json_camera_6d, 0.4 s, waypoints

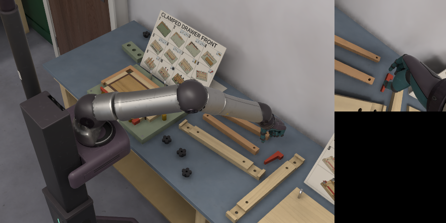R 402 102 1778, -4 73 68, 76 -42 49, 20, tips 15 22 125, 15 71 125, 6 43 74, -10 40 66, -22 39 60. Base. Camera 1440, 0 -70 -71
{"arm": {"position": [0.402, 0.102, 1.778], "rotation": [-0.644, -0.541, 0.540, 0.764, -0.420, 0.490], "gripper": 0.020, "thumb": [0.015, 0.022, 0.125], "index": [0.015, 0.071, 0.125], "middle": [0.006, 0.043, 0.074], "ring": [-0.010, 0.040, 0.066], "little": [-0.022, 0.039, 0.060]}, "base": [0.000, 0.000, 0.000]}

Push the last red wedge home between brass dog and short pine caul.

{"arm": {"position": [0.469, 0.149, 1.794], "rotation": [-0.785, -0.441, 0.434, 0.619, -0.560, 0.550], "gripper": 0.020, "thumb": [0.015, 0.023, 0.125], "index": [0.015, 0.072, 0.125], "middle": [0.006, 0.044, 0.074], "ring": [-0.010, 0.040, 0.066], "little": [-0.021, 0.039, 0.060]}, "base": [0.000, 0.001, 0.000]}
